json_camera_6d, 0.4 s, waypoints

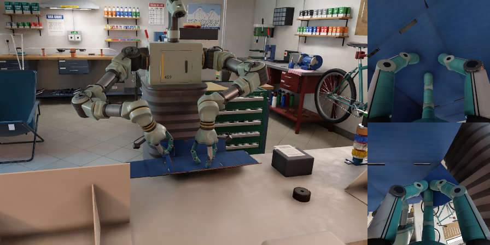R -73 118 1241, 39 67 63, -1 -68 73, 4, tips 0 -10 147, 9 5 147, -9 4 146. L 91 165 1220, -2 95 30, 25 30 -92, 40, tips 0 28 147, 24 -14 146, -24 -14 147. Base. Camera 1393, 2 -95 -30
{"right": {"position": [-0.073, 0.118, 1.241], "rotation": [-0.919, 0.293, 0.264, -0.007, -0.682, 0.732], "gripper": 0.004, "thumb": [0.000, -0.010, 0.147], "index": [0.009, 0.005, 0.147], "middle": [-0.009, 0.004, 0.146]}, "left": {"position": [0.091, 0.165, 1.220], "rotation": [0.968, -0.055, 0.245, 0.250, 0.298, -0.921], "gripper": 0.040, "thumb": [0.000, 0.028, 0.147], "index": [0.024, -0.014, 0.146], "middle": [-0.024, -0.014, 0.147]}, "base": [0.000, 0.000, 0.000]}

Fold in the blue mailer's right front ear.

{"right": {"position": [-0.053, 0.116, 1.269], "rotation": [-0.953, 0.238, 0.188, -0.053, -0.741, 0.669], "gripper": 0.005, "thumb": [0.000, -0.010, 0.147], "index": [0.009, 0.005, 0.147], "middle": [-0.010, 0.005, 0.146]}, "left": {"position": [0.092, 0.172, 1.226], "rotation": [0.969, -0.061, 0.238, 0.246, 0.299, -0.922], "gripper": 0.049, "thumb": [0.000, 0.029, 0.147], "index": [0.031, -0.017, 0.149], "middle": [-0.027, -0.018, 0.148]}, "base": [0.000, 0.000, 0.000]}
